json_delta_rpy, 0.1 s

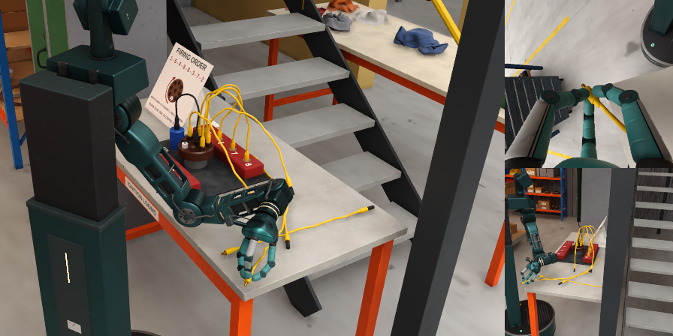R -13 -454 923, -62 -4 -78, 78 3 -62, 9, tips 0 -8 149, 13 7 151, -14 8 151. Base. Camera -1161 -924 1952, 80 34 -50, 42 -91 6

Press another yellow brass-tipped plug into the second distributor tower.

{"arm": {"position": {"x": -5.5, "y": 19.1, "z": -6.9}, "rotation": {"roll": 0.2, "pitch": -0.7, "yaw": -2.6}, "grip": 0.00}}
